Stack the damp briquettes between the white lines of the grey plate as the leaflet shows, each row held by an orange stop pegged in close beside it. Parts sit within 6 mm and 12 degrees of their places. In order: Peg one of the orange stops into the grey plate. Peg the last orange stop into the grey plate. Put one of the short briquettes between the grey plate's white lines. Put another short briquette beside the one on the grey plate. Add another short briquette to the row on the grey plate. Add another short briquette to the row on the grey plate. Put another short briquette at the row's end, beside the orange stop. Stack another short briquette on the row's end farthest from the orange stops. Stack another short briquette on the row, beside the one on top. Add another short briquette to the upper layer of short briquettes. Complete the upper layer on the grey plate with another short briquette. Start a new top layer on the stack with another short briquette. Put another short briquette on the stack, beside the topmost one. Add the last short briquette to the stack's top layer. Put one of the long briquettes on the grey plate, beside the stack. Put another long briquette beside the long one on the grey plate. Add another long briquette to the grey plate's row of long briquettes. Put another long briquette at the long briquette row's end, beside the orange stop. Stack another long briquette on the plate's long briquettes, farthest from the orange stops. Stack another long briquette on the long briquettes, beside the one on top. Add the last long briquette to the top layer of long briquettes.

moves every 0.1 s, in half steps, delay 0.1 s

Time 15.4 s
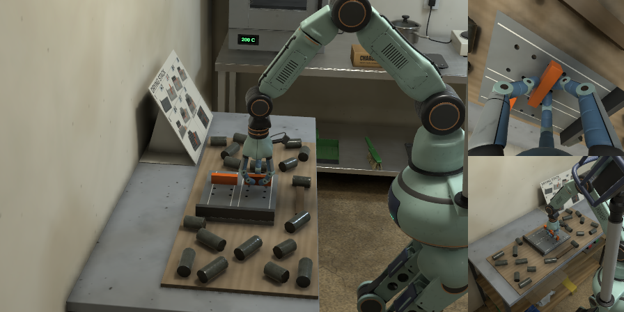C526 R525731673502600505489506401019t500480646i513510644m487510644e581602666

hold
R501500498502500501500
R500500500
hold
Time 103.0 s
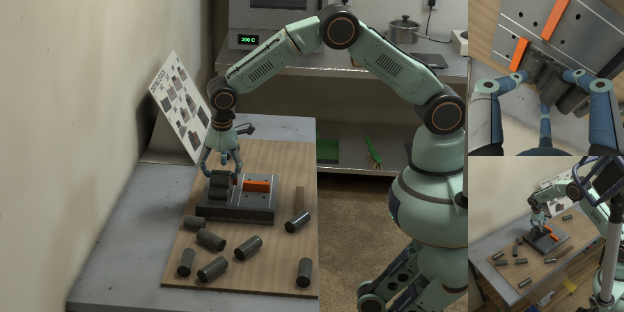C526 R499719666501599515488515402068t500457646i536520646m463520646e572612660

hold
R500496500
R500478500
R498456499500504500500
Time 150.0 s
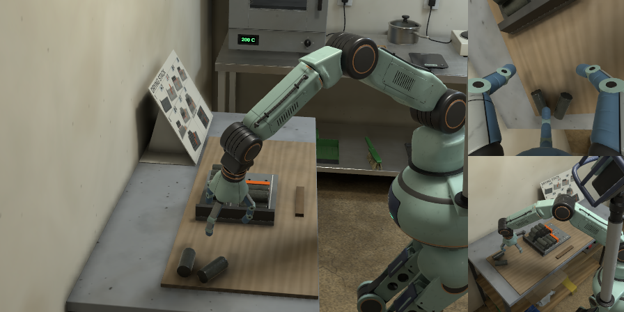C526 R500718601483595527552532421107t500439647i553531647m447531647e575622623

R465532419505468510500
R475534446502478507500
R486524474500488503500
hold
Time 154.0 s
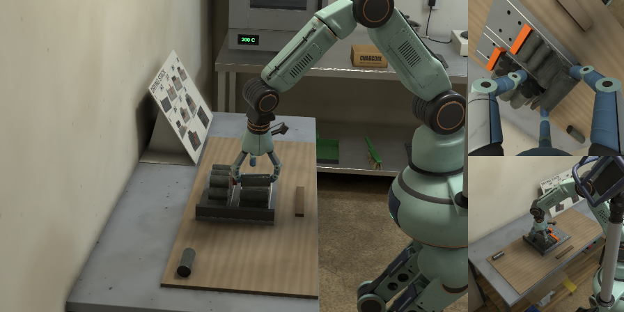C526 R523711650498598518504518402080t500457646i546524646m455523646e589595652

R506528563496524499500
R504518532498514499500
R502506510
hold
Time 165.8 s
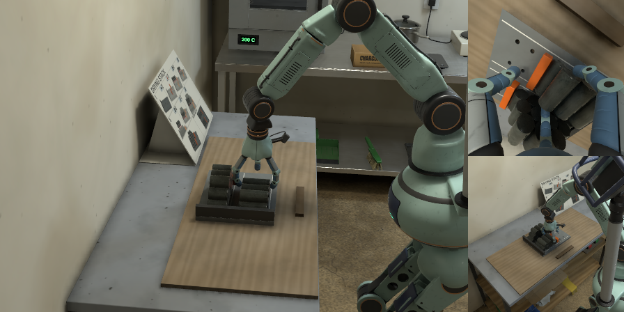C526 R524727669501599515490515402098t500443647i550528647m451528647e582601662

Rm498502500
R500496500
R500478500
R500454500t500495500i504503500m496502500
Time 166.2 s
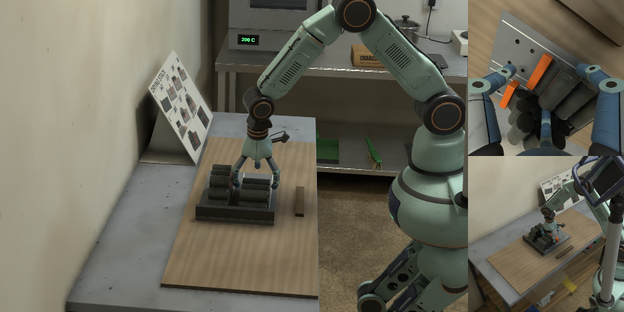C526 R524726669501599515490515402107t500439647i553531647m447531647e582601662

R503424505t500488500i510506500m490506500
R509406514498500499500
R524398534497500500500
R536400556497500500500
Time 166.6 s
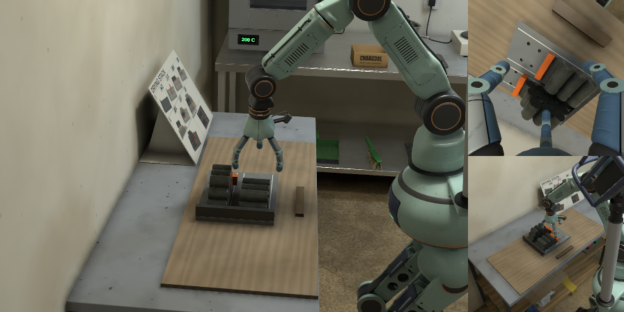C526 R526709671501599514490514402128t500428647i562536647m438536647e590593663

R555422577496502499500
R563450589494502498500
R556478581496502499500
R541500560
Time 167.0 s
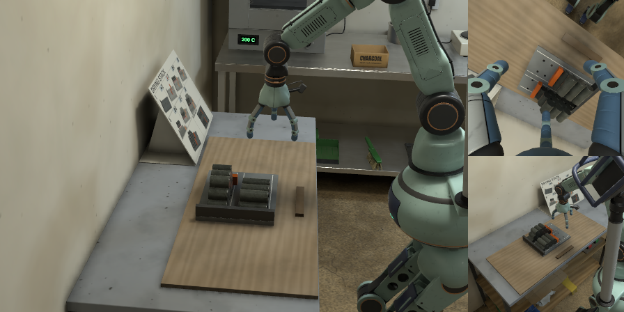C526 R538694687501599510489510401130t500427647i563537647m437537647e606584668

R523506531498500499500
R508502509
hold
hold
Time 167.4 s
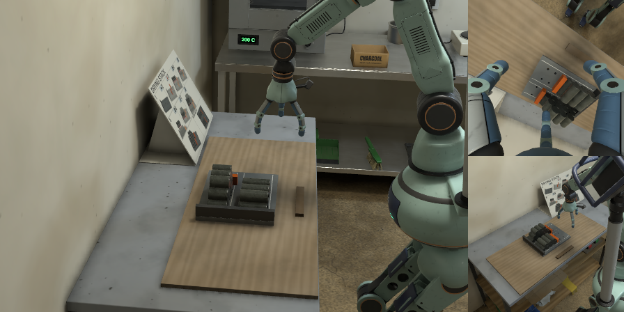C526 R542695693501600509489509401130t500427647i563537647m437537647e610582670

hold
hold
hold
hold
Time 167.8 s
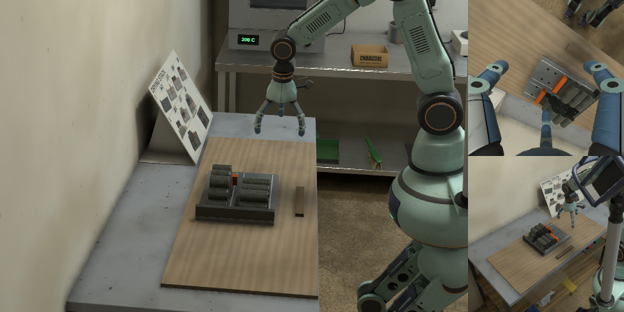C526 R542695693501600510489510401130t500427647i563537647m437537647e609582670

hold
hold
hold
hold
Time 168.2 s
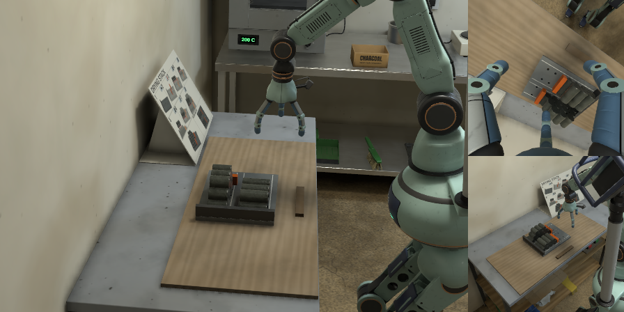C526 R542695693501600510489510401130t500427647i563537647m437537647e609582670

done
